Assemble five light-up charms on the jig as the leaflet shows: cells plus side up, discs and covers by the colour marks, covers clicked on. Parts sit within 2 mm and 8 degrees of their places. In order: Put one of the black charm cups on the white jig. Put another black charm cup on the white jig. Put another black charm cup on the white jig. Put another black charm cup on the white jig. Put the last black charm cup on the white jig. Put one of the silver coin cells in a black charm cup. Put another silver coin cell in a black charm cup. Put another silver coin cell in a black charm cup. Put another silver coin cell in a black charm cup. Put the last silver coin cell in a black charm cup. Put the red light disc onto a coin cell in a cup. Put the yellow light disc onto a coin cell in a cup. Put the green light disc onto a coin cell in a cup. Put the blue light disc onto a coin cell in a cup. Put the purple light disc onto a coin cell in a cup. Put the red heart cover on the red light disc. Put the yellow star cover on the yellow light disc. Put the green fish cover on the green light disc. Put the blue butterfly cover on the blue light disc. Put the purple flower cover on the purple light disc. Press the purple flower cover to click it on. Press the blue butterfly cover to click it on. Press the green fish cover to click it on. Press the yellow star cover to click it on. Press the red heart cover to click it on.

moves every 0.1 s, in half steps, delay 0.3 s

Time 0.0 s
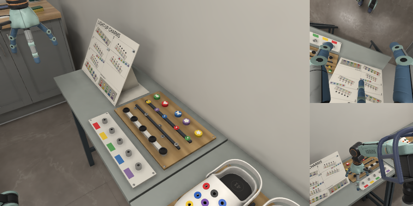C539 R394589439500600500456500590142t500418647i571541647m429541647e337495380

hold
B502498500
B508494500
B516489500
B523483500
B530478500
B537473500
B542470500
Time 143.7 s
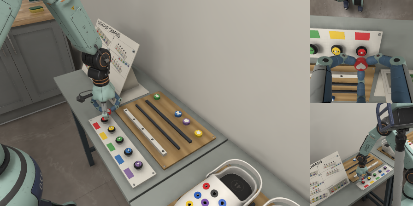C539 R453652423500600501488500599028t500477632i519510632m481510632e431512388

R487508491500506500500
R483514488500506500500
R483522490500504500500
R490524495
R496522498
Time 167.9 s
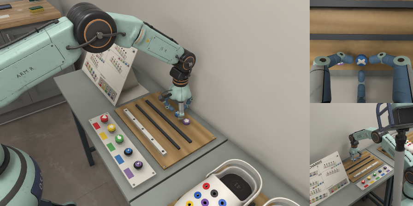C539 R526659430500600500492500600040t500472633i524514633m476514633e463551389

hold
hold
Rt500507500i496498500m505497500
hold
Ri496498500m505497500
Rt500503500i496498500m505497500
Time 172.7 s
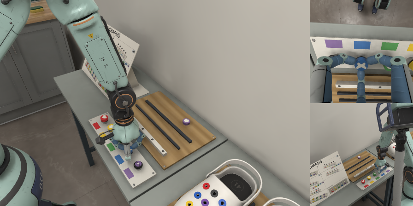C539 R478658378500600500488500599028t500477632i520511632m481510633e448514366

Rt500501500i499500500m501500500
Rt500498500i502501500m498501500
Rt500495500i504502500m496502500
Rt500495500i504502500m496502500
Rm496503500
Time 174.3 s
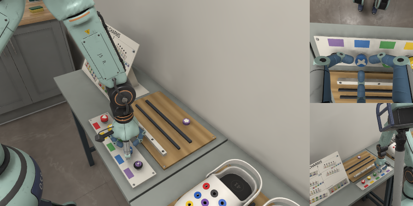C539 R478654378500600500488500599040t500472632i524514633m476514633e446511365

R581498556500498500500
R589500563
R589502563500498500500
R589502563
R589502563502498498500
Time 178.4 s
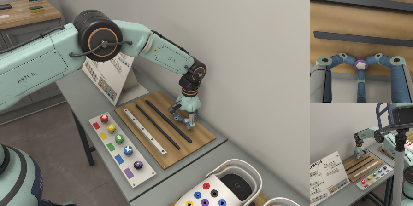C539 R534661418500600500483500599028t500477632i519511632m482511632e468554383

R482466478
R466478457
R449488439500502500500i498498499m502499499
R438496428
R431498419500504502500
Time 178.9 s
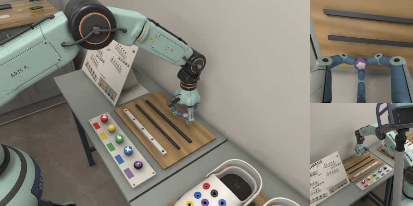C539 R531652414501600500483500599028t500477632i519511632m482511632e465545381

R429500419
R431500417
R431500417498502500500
R431500419
R431502419500504502500
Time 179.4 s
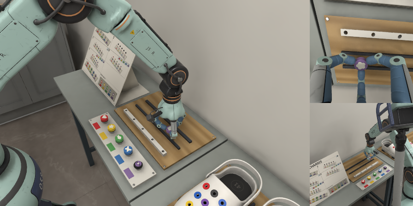C539 R512651391501600501485499599028t500477632i519510632m482510632e457524369

R435502424
R442502432
R456502452498502502500
R477502472
R491502487
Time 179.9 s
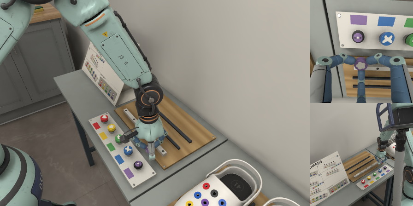C539 R496651372501600501488499599028t500477632i519510632m482510632e452515361

hold
Rm501498499
hold
hold
R492502497
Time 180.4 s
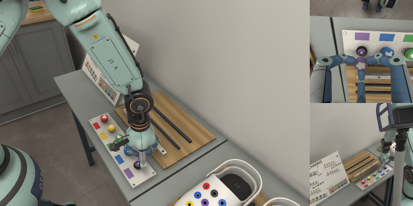C539 R492652366500600500489500599028t500477632i519510632m482510632e450512358

R485506493
R481514488
R483522488
R490524495
R496520500
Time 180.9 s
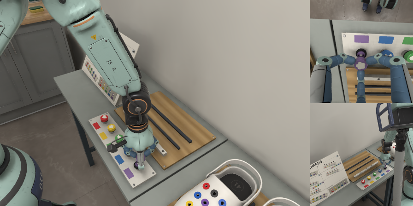C539 R489652365500600500489500599028t500477632i519510632m481510632e450512358

R500514500
R500508500
hold
hold
hold
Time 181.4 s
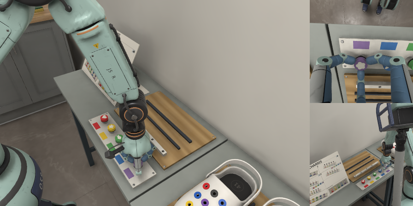C539 R488657364500600500489500599028t500477632i519510632m481510632e453515358

Ri499499500
Rt500500499i499500500m501500500
Rt500498500i502501500m498501500
Rt500495500i504502500m496502500
Rt500495500i504502500m495502500
Rt500497500i504503500m496503500
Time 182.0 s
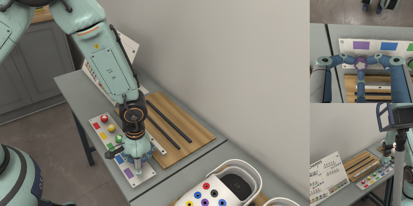C539 R488658364500600500489500599029t500476632i519510633m481510633e453515358

hold
Rt500501500
R500496500
R500492500
R502486500
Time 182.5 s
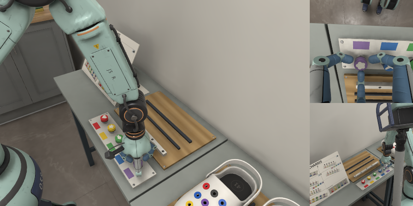C539 R488658364500600500489500599040t500471632i524513633m476513632e453515358

R502478500
R504476502
R506482505
R508490505
R504496502
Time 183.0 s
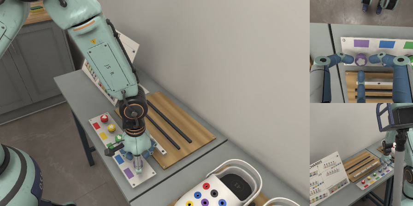C539 R488653364500600500489500599040t500472632i524514633m476513632e450512357

hold
hold
R500500500498506500500t500505500i495498500m504498500
R500500498496514502500
R498502498494524503500t500505500i495498500m504498500
R498502498492530503500i495497500m504498500
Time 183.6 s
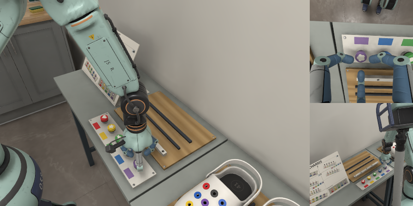C539 R489652365500600500489500599040t500472632i524514633m476513632e449512357

R498502498490532503500t500502500i496497500m504498500
R498502498490532503500t500502500i496497500m504498500
R498502498490532503500t500503500i495497500m504498500
R498500498488532503500t500504500i495498500m504498500
R498502498488532503500t500504500i495498500m504498500
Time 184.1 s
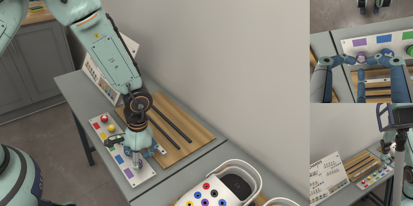C539 R488652364497600494511506599026t500478632i517510633m481510633e450513359

R498502498488532501500t500504500i495497500m504498500
R498502498490528499500t500504500i495497500m504498500
R498504498492522499500t500504500i495497500m504498500
R498510498496512502500t500504500i495497499m504497500
R500514500498506502500t500504500i496497499m504497500
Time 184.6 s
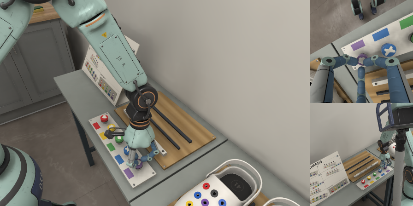C539 R488653363492599485540517590013t500484632i511507633m487507633e451515361

R500520500t500505500m504497500
R500522500t500505500i498499500m505498500
R498520498t500505500
R496522498t500506500m504500501
Rt500502499i498501500m502501500
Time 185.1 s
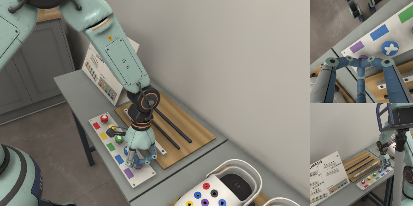C539 R488655363490598482550521584000t500490633i505502632m492503632e454517363

Rt500506495i492497495m508497495
Rt500511491i486494489m514493489
Rt500514490i482492486m517492486
hold
R498518498i483492487m516492488
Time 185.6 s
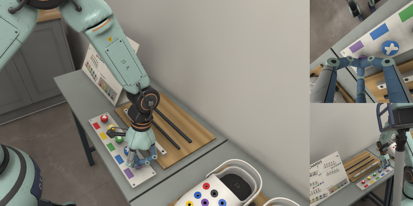C539 R488656363490598483550520584000t500491633i506501631m493502631e454518363

R498512498
R498504498
R498494498
R496486504m515492487
R489484515t500507495i488495491m510495492
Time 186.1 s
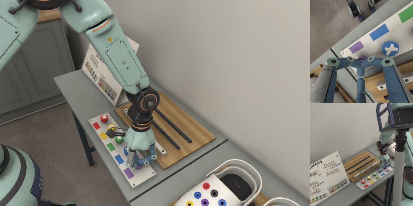C539 R488656363490598483550520584000t500492631i505502631m494502631e454517363

R479488532t500503498i494498496m505497497
R467496551t500499499i498501499m500500499
R460500561t500499499
R467500549
R479502532t500501499
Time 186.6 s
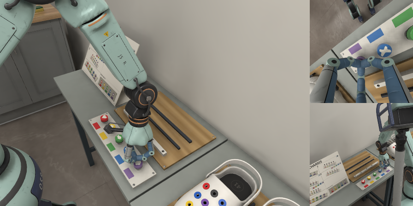C539 R485653366490598482550521584000t500492632i505502632m494503631e451515364

R491510513
R498518504t500503501i499500501m501499501
R500522500
R500522500t500503500m502499501
R498520498t500501498i499500499m501500499
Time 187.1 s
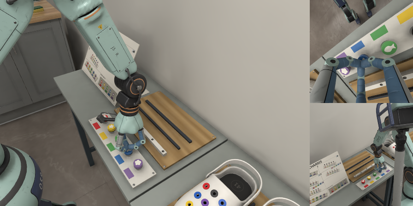C539 R478654377490598482549521584000t500491632i506503632m493503631e449516371

R498522496t500506495i492497494m508497495
Rt500511492i486493489m513494490
Rt500513491i484492487m515493488
Ri484492488
Rt500512493m515492489
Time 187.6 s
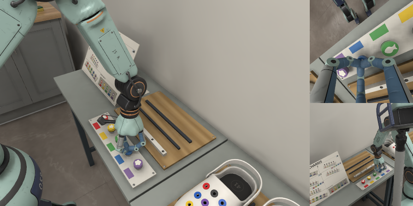C539 R478656377490598483550520585000t500491632i506502630m493502630e449516371

Ri484491488
R500516498
R500510498t500511493i484492488
R500502498t500508496i488494492m511495493
R498490498t500504498i493497496m506498497
R496484504t500499500i498500500m501501500
R488486517t500499500i499501500
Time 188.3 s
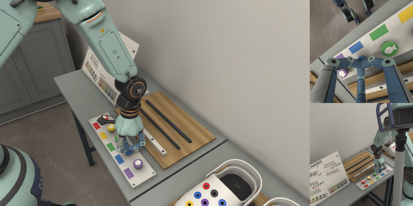C539 R478656378490598483550520585000t500493630i505503630m494503630e449516371

R477492534m501501500
R463496555i498500499
R460498559t500501499m501500499
R470500545
R481506528t500502499
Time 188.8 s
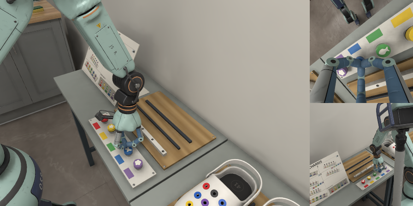C539 R475653381490598482550520584000t500491632i506504632m493504631e446514372

R493512511
R500518504
R500522500
R500520498m502499500
R498520498
